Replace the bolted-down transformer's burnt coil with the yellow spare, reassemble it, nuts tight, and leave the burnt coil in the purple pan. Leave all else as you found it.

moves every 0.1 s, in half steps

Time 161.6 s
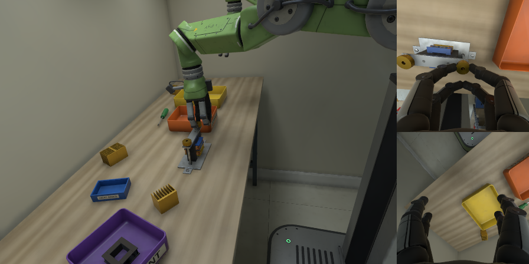C529 R536548515500600500422500438126t518426647i518574647m482574647r482426647e580509456 L495582419507600498521500598018t519517646i518482646m482495642r482506642e541502365

L498498490500548502500
L495498485500592500500
L491498485500612500500
L489498486500614500500
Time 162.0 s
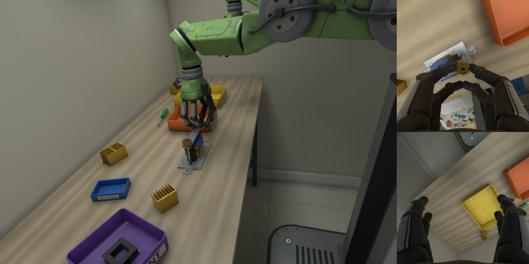C529 R536548515500600500422500438126t518426647i518574647m482574647r482426647e580509456 L494582417505600495571500570018t519517646i518483646m482495642r482506642e542505364

L486498488500614500500
L484498493500616500500
L485498497500616500500
L484498501500614500500
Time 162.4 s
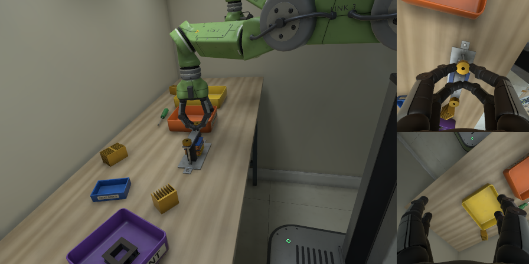C529 R536548515500600500422500438126t518426647i518574647m482574647r482426647e579509456 L490582415499600492600500490018t519517646i518483646m482495642r482506642e542508364

L487498505502614500500
L487498507502614500500
L490498510500616500500
L492498514500616502500
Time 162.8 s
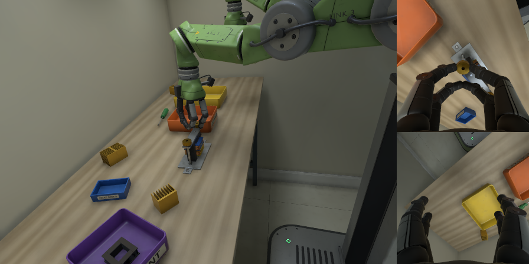C529 R536548515500600500422500438126t518426647i518574647m482574647r482426647e579509456 L487582417495600496556500417018t519517646i518483646m482495642r482506642e543512364

L497498515500614502500
L501498514500614500500
L503498516500616500500
L507498515500616500500
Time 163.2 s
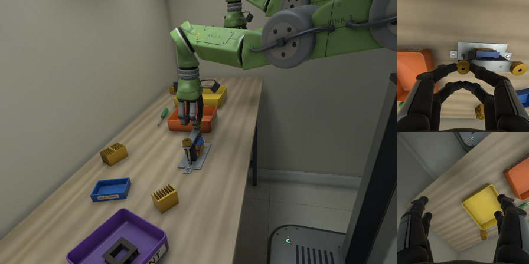C529 R536548515500600500422500438126t518426647i518574647m482574647r482426647e579509456 L486582422493600502462500407018t519517646i518483646m482495642r482506642e543516363

L510498512500614500500
L512498510500614500500
L516498507500614500500
L517498505500614500500
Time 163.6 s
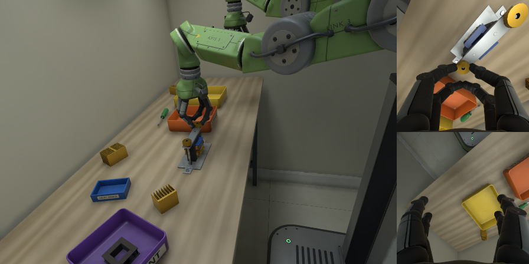C529 R536548515500600500422500438126t518426647i518574647m482574647r482426647e580509456 L489582424497600506409500459018t519517646i518483646m482495642r482506642e543518363

L518498501500616500500
L518498497500616500500
L517498493500614500500
L517498491500614500500t499487495i500518493m500509496r500491496
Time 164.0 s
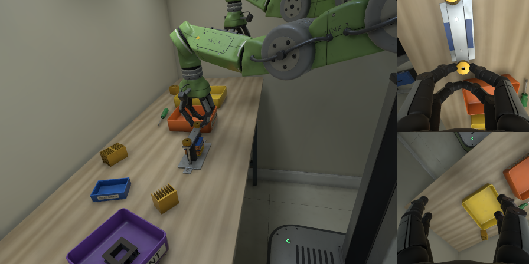C529 R536548515500600500422500438126t518426647i518574647m482574647r482426647e580509456 L493582424503600506415500553018t519517646i518483646m482495642r482506642e543521363

L514498487500616500500t500495499i500506498m500503499r500497499
L512498486500608500500t500501500i500499500m500499500r500501500
L506498491500566500500t500501500i500499500m500499500r500501500
L501500496500514500500t500502500i500499500m500498500r500502500
